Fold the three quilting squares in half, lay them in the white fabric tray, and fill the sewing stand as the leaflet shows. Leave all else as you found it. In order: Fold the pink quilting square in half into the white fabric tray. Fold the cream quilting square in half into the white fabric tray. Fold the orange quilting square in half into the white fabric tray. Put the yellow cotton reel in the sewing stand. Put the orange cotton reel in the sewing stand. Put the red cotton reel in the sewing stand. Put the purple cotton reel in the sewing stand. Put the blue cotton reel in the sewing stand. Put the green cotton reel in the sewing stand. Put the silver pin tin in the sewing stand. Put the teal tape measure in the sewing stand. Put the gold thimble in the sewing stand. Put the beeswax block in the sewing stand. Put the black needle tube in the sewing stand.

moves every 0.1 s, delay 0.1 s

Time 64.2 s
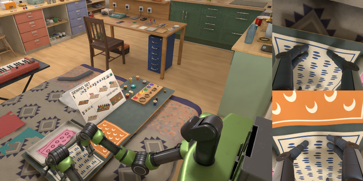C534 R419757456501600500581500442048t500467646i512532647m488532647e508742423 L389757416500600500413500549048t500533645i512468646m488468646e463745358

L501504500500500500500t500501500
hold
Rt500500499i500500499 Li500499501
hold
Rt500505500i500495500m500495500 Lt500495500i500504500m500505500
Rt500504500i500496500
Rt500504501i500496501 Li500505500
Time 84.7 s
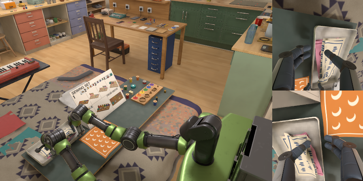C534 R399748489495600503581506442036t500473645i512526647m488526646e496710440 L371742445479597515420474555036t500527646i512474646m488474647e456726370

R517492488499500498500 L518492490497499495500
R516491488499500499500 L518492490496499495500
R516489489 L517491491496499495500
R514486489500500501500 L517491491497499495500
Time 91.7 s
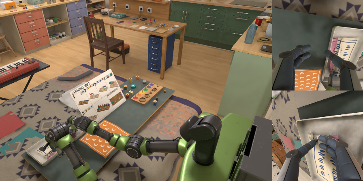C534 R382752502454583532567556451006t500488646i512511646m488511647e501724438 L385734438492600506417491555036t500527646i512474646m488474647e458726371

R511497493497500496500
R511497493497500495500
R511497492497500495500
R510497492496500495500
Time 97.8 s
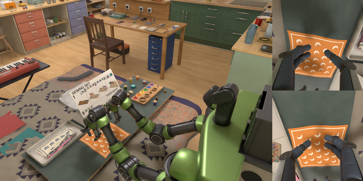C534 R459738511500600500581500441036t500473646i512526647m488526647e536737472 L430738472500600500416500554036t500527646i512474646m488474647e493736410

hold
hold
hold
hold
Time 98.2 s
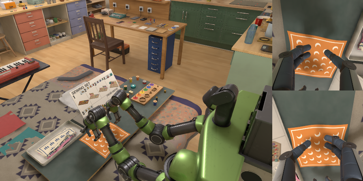C534 R458738510500600500581500441036t500473646i512526647m488526647e536737473 L430738471500600500416500554036t500527646i512474646m488474647e493736411

hold
hold
R502502499 L501503498
R502505499 L502505499
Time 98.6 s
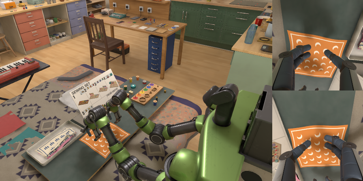C534 R458738510500600500581500441036t500473646i512526647m488526647e537737473 L430738472500600500416500554036t500527646i512474646m488474647e493736411

R502509500 L502509499
R501512500 L501511500
R501515500 L501515500
R502518500 L501518501
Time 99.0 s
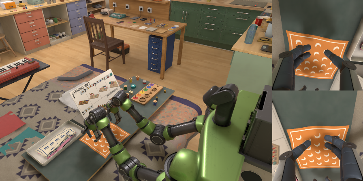C534 R458741510500600500581500441036t500473646i512526647m488526647e537738473 L430741472500600500416500554036t500527646i512474646m488474647e494737410

R502520500 L501520501
R502520500 L501520501500501500500
R501520500 L501521501
R501520500 L501520501
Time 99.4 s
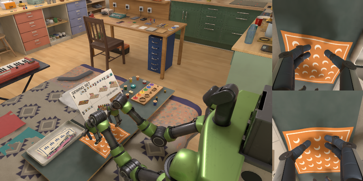C534 R459747510500600500581500441036t500473646i512526647m488526647e540741472 L430747472500600500416500555036t500527646i512474646m488474647e495740409

R501519500 L501518500
R502516500 L501516500
R502513500 L501513500
R501509500 L501510500
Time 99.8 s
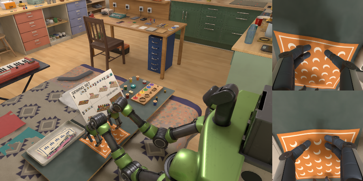C534 R459753511500600500581500441036t500473646i512526647m488526647e542744471 L430753473500600500417500555036t500527646i512474646m488474647e496742407

R501507500 L501507500
R501505500 L501506499
R501505499 L501505499
R501505499 L501505499
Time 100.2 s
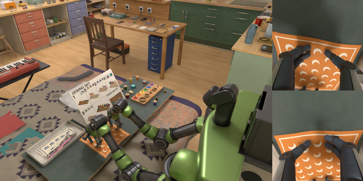C534 R459756511500600500581500441036t500473646i512526647m488526647e543745471 L430756473500600500417500555036t500527646i512474646m488474647e497743407

R501505499 L501504499
R501504499 L501504499
R501503499
hold
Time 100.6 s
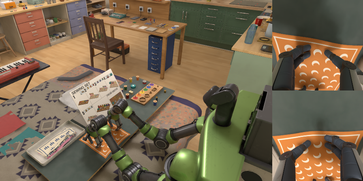C534 R459757511500600500581500441036t500473646i512526646m488526647e543746471 L430757473500600500417500555036t500527646i512474646m488474647e497744406

Lm500501500
hold
Lt500501499
Rt500499499
Rt500506500i500495500m500495500 Lt500495500i500504500m500505500
Rt500505500 L501503500500500501500t500496500
R501503499500500501500
Rt500505500i500496500m500495500 Lt500496500i500504500m500505500
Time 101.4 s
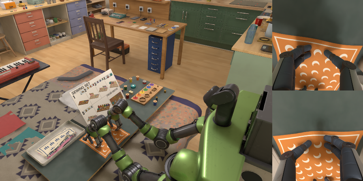C534 R459757511500600500581500441030t500476646i512523646m488523647e543746471 L430757473500600500417500555031t500524645i512477646m488476646e497744406

Rt500505500i500496500m500495500 Lt500496500i500504500
R501503500t500505500i500496500 Lt500496500m500504500
Rt500505500i500496500m500495500 Lt500496500i500504500m500504500
Rt500505500i500496500m500495500 Lt500496501m500504501
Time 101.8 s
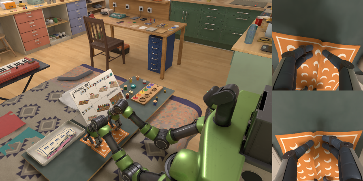C534 R459757511499600500581501441020t500481645i512519646m488518646e544746471 L430757473499600500417499555023t500521645i512481646m488481646e498744406

Rt500505500i500496500 Lt500496501i500503501
Rt500505500i500496500m500495500 Lt500496500i500503500m500504500
Rt500505500m500496500 Lt500494500i500504501m500505500
Rt500505500i500497500m500496500 Lt500494500i500505500m500505500
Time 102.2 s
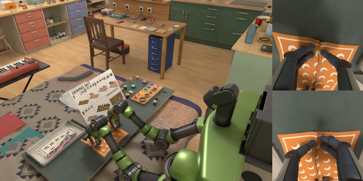C534 R459757511499600500581501441009t500487645i512514646m488513646e544746471 L430757473499600500417499555015t500516646i512484646m488485647e498744406

Rt500504500i500497500m500496500 Lt500495500m500505500
Rt500504500i500497500m500496500 Lt500495500i500505500m500505500
Rt500504500i500497501m500495500 Lt500495500i500504500m500505500
Rt500505500i500497501m500495500 Lt500495500i500504500m500505500
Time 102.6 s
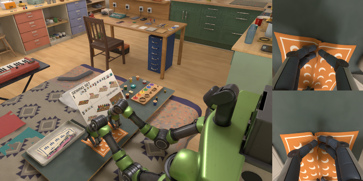C534 R459757511499600500581501441001t500492645i512511646m488509647e544746471 L430757473499600500417499555003t500510645i512489646m488490646e498744406

Rt500503500i500496500m500495500 Lt500499500i500505500m500505500
Rt500500499i500495500m500494500 Li500506500m500506500
Rt500500499i500494500m500498499 Lt500500499m500507499
Ri500495500m500499499 Li500507499m500507499
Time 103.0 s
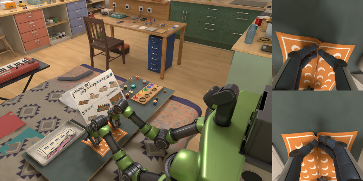C534 R459756511499600500581501441000t500493646i512508647m488508648e544746471 L430756473499600500417499555000t500509646i512491647m488493647e498744406

Ri500494499 Li500507499m500502499
Rt500504498i500497498m500496498 Lt500493498i500504498m500505498
Rt500513493i500490495m500488495 Lt500484493i500510495m500511495
Rt500521488i500484491m500482491 Lt500476487i500517490m500518490
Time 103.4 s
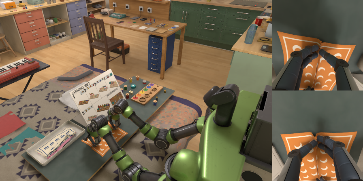C534 R459757511499600500581501441000t500491646i512505647m488507647e544746471 L430756473499600500417499555000t500512646i512494648m488495647e498744406

R501500499t500524486i500481490m500480490 L501501499t500474485i500520489m500520489
R501496499 L501498498
R501490500 L501492499
R502484500 L501485499
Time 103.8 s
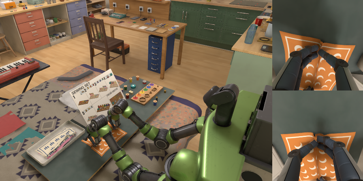C534 R459757511499600500581501441000t500493645i512505646m488505646e544746471 L430756473499600500417499555000t500510646i512494647m488495647e498744406

R502478500 L501477499i500519490
R502473499 L501473498
R501470499 L500470499
R500469500 L500469499
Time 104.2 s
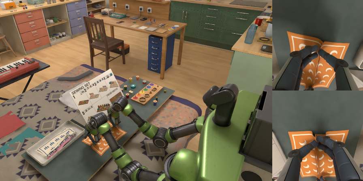C534 R459750511499600500581501441000t500493645i512505646m488505646e542744472 L430751473499600500417499555000t500510646i512494647m488495647e496742408

R500469500501500500500 L500469499
R499469501 L500469500501500501500
R498469502501501501500 L499469500
R497469503501501502500 L498469501501499502500
